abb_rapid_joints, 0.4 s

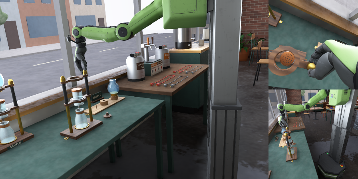R joints 55 5 43 -95 30, 643 -202 350, -45 29 -85, 69 -48 -53, 21, tips 15 29 124, 24 63 125, 6 66 125, -10 41 62. Torso joints 884. Base. Camera 3 1015 595, 26 -93 -28, -97 -25 -7
MoveAbsJ [55.1,5.2,43.4,-94.9,30.3], vmax, fine, tool0;
g_MoveTo 21.3;
Set_thumb [14.8,28.5,123.6];
Set_index [23.9,63.2,125.5];
Set_middle [6.3,66.4,125.2];
Set_ring [-9.8,40.6,62.3];
Set_torso [883.9];
Set_base [0.0,0.0,0.0];

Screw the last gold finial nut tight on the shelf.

MoveAbsJ [48.4,5.9,56.3,-104.2,82.3], vmax, fine, tool0;
g_MoveTo 6.4;
Set_thumb [17.1,34.2,122.3];
Set_index [23.1,61.4,124.6];
Set_middle [6.1,61.2,123.6];
Set_ring [-9.8,40.6,62.4];
